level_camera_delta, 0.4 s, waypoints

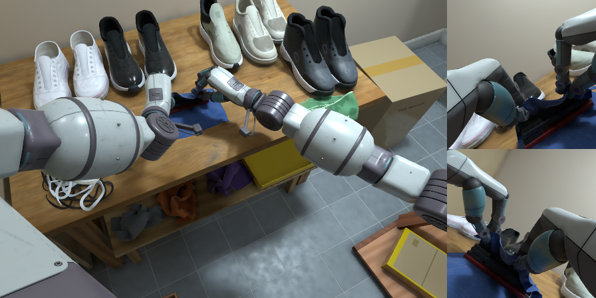R -65 664 660, -65 64 41, -48 -76 44, 0, tips 21 47 155, 30 62 155, 6 59 154. L -163 655 630, -9 79 61, 16 61 -78, 0, tips 21 -48 154, 29 -64 155, 6 -59 154. Base. Camera 1495, 1 83 56, 100 -1 0

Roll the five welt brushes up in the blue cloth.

R500501499500500499500t502522493i499491496m500496498 L501500501500500500501t502484494i499512495m500503498 B500500500
